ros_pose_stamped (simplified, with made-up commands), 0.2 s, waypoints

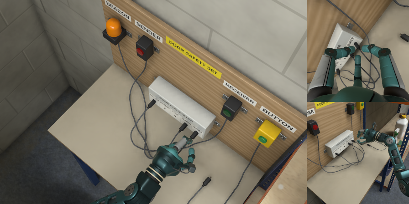R 675 -146 140, 84 9 -53, -51 -16 -84, 22, tips 0 -17 150, 18 10 152, -18 10 152. Camera 343 -395 1363, 26 32 -91, 76 -65 -1
pose: {position: {x: 0.6746, y: -0.1459, z: 0.1402}, orientation: {x: -0.682, y: 0.549, z: -0.341, w: 0.344}}
gripper: {position: 0.0216}
thumb: {thumb_x: 0.0000, thumb_y: -0.0168, thumb_z: 0.1503}
index: {index_x: 0.0176, index_y: 0.0102, index_z: 0.1517}
middle: {middle_x: -0.0175, middle_y: 0.0101, middle_z: 0.1520}

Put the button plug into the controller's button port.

pose: {position: {x: 0.6486, y: -0.1884, z: 0.1355}, orientation: {x: -0.669, y: 0.550, z: -0.366, w: 0.341}}
gripper: {position: 0.0262}
thumb: {thumb_x: 0.0000, thumb_y: -0.0218, thumb_z: 0.1523}
index: {index_x: 0.0185, index_y: 0.0104, index_z: 0.1520}
middle: {middle_x: -0.0185, middle_y: 0.0104, middle_z: 0.1523}
